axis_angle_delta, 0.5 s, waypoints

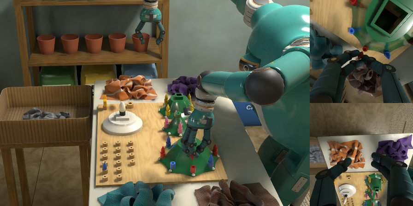R 461 -443 964, 0 0 -100, -100 -1 0, 47, tips 0 -32 145, 12 32 147, -12 31 147. L 381 268 853, 18 19 -97, -87 -43 -24, 0, tips 0 8 144, 12 -12 147, -12 1 142. Base. Camera 631 1543 1714, -9 -88 -47, -100 9 1

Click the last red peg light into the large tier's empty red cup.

right position: 0.0 0.0 0.0; gripper: 4.7; thumb: 0.0 0.0 0.0; index: 0.0 0.0 0.0; middle: 0.0 0.0 0.0
left position: -0.4 0.1 -1.0; rotation: 0.92 0.37 -0.09 0.6; thumb: 0.0 -1.5 -0.8; index: 0.0 2.1 -1.0; middle: 0.0 0.6 -0.3
base: 0.0 0.0 0.0
